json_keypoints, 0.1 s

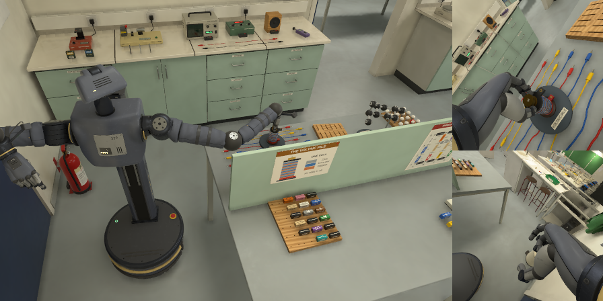R 357 -203 359, -12 17 -98, 82 57 0, 40, tips 15 9 116, 15 85 117, 7 43 74, -10 40 66, -22 39 59. L -140 844 128, 1 -1 -100, 93 -36 1, 25, tips 15 -25 124, 24 -65 126, 6 -66 126, -10 -40 66, -21 -39 60. Base. Camera 1147 358 1238, -71 11 -70, 13 99 3
{"right": {"points": [371.3, -223.0, 476.6, 332.3, -220.0, 359.2, 382.1, -185.8, 359.1], "thumb": [15.5, 8.6, 116.1], "index": [15.0, 84.9, 116.9], "middle": [6.7, 43.1, 73.8], "ring": [-9.8, 40.4, 66.3], "little": [-21.8, 39.3, 59.1]}, "left": {"points": [-141.2, 844.6, 247.5, -119.7, 835.6, 127.7, -161.3, 851.9, 127.3], "thumb": [15.4, -25.3, 124.2], "index": [23.8, -64.6, 125.5], "middle": [6.3, -65.5, 125.5], "ring": [-9.6, -40.5, 66.1], "little": [-21.1, -38.8, 59.7]}, "base": [0.0, 0.0, 0.000]}

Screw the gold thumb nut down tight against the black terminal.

{"right": {"points": [371.1, -223.1, 476.6, 332.2, -220.1, 359.2, 382.0, -185.8, 359.1], "thumb": [15.4, 8.5, 116.1], "index": [14.6, 84.5, 117.3], "middle": [6.7, 43.8, 73.3], "ring": [-9.9, 40.5, 66.3], "little": [-21.7, 39.2, 59.1]}, "left": {"points": [-141.0, 844.1, 248.4, -130.7, 834.1, 128.4, -151.3, 853.9, 128.4], "thumb": [15.9, -37.5, 122.2], "index": [23.3, -61.7, 124.5], "middle": [5.8, -60.5, 124.0], "ring": [-9.6, -40.5, 64.1], "little": [-21.2, -38.8, 58.2]}}
